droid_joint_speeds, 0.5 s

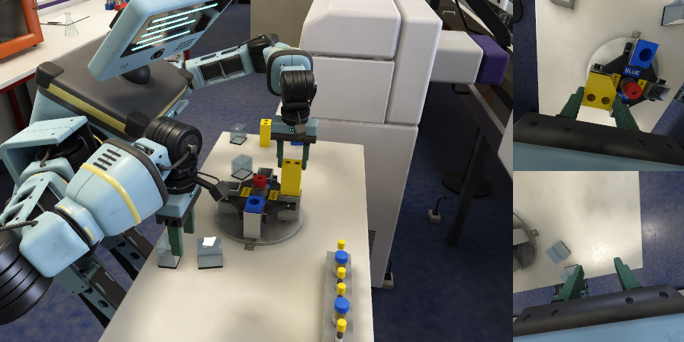R joints 130 76 -76 135 112 -106 64, 329 -319 196, -1 1 -100, -1 -100 -1, 55. L joints 135 17 -95 90 107 -91 -17, 498 34 181, 1 0 -100, -100 0 -1, 50. Torso joints 398. Base. Camera 575 -911 727, -15 84 -52, 98 18 1

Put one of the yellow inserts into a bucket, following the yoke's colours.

[0.00, 0.00, 0.00, 0.00, 0.00, 0.00, 0.00, 0.50, -0.13, 0.01, -0.12, 0.08, -0.13, 0.17, 0.04, 0.63, 0.000, 0.000, 0.000, 0.000]
